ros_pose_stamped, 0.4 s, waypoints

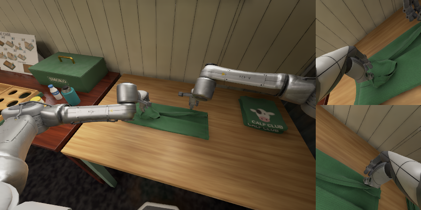R 659 -120 66, 1 0 -100, 99 -13 1, 10, tips 16 37 134, 25 63 136, 6 65 136, -11 63 132. L 608 142 65, 4 0 -100, -99 13 -4, 13, tips 16 -36 135, 25 -65 136, 6 -66 135, -11 -62 132. Base. Head 7 46. Camera 136 10 592, 69 8 -72, 12 -99 0
right_pose: {position: {x: 0.6594, y: -0.1195, z: 0.0656}, orientation: {x: 0.751, y: 0.661, z: 0.005, w: 0.005}}
right_gripper: {position: 0.0102}
right_thumb: {thumb_x: 0.0163, thumb_y: 0.0373, thumb_z: 0.1344}
right_index: {index_x: 0.0248, index_y: 0.0628, index_z: 0.1356}
right_middle: {middle_x: 0.0064, middle_y: 0.0646, middle_z: 0.1356}
right_ring: {ring_x: -0.0114, ring_y: 0.0630, ring_z: 0.1316}
left_pose: {position: {x: 0.6076, y: 0.1419, z: 0.0651}, orientation: {x: -0.660, y: 0.751, z: -0.012, w: 0.013}}
left_gripper: {position: 0.0134}
left_thumb: {thumb_x: 0.0161, thumb_y: -0.0361, thumb_z: 0.1348}
left_index: {index_x: 0.0251, index_y: -0.0650, index_z: 0.1357}
left_middle: {middle_x: 0.0064, middle_y: -0.0664, middle_z: 0.1353}
left_ring: {ring_x: -0.0113, ring_y: -0.0624, ring_z: 0.1318}
base: {forward: 0.0000, left: 0.0000, turn_left: 0.000}
head: {pan: 0.120, tilt: 0.799}

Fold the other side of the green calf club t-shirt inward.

right_pose: {position: {x: 0.6651, y: -0.1055, z: 0.0459}, orientation: {x: 0.751, y: 0.660, z: 0.001, w: 0.003}}
right_gripper: {position: 0.0000}
right_thumb: {thumb_x: 0.0178, thumb_y: 0.0438, thumb_z: 0.1344}
right_index: {index_x: 0.0248, index_y: 0.0553, index_z: 0.1357}
right_middle: {middle_x: 0.0064, middle_y: 0.0553, middle_z: 0.1356}
right_ring: {ring_x: -0.0114, ring_y: 0.0558, ring_z: 0.1316}
left_pose: {position: {x: 0.6145, y: 0.1392, z: 0.0459}, orientation: {x: -0.660, y: 0.751, z: -0.012, w: 0.012}}
left_gripper: {position: 0.0000}
left_thumb: {thumb_x: 0.0174, thumb_y: -0.0430, thumb_z: 0.1347}
left_index: {index_x: 0.0251, index_y: -0.0554, index_z: 0.1358}
left_middle: {middle_x: 0.0064, middle_y: -0.0580, middle_z: 0.1353}
left_ring: {ring_x: -0.0113, ring_y: -0.0555, ring_z: 0.1318}
base: {forward: 0.0003, left: 0.0002, turn_left: 0.000}
